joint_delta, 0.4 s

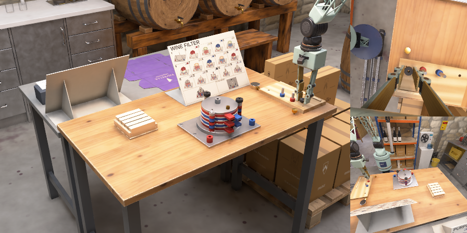R joints 10 27 122 0 31 79, 639 -106 40, 0 0 -100, 100 2 0, 31. Torso joints 40. Camera -432 1356 899, 72 -49 -48, -57 -82 -2

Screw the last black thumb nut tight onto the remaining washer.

R457480490497530272489
